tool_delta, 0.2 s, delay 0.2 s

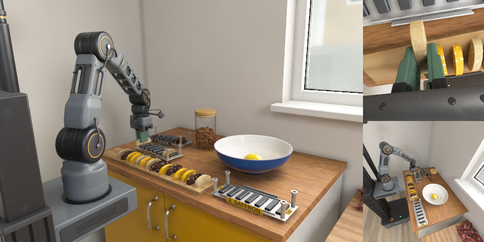R -186 379 1215, -1 100 -1, 70 0 -71, 13. Base. Camera 1362, -1 24 97, 100 3 0

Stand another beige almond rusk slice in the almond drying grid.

R559559514500500503498 B500500500
